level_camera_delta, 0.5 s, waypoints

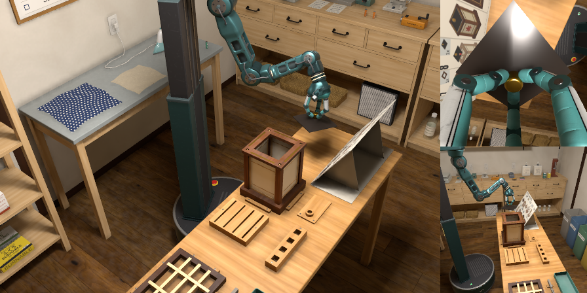R 354 1180 1634, -7 99 -10, -61 4 79, 18, tips 0 -16 152, 14 8 152, -17 10 152. Base. Camera 1407, -3 63 77, 100 5 0

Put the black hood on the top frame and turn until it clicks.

R388406369495560500485t500524486i470483478m528484480 B500500500
